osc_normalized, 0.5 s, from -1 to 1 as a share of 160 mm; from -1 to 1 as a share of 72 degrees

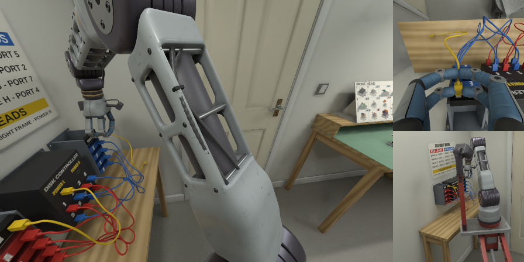R 867 106 1117, 2 8 -100, -85 53 3, 0, tips 19 -7 131, 18 6 132, -18 12 130, -18 -14 131. Base. Camera 277 132 1414, 65 -56 -51, -65 -76 0

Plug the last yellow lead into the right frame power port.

[0.032, 0.049, -0.004, 0.000, 0.000, 0.000, 1.00, 0.000, 0.000, 0.000, 0.000, 0.000, 0.000, 0.000, 0.000, 0.000, 0.000, 0.000, 0.000, -0.001, -0.001, -0.001]
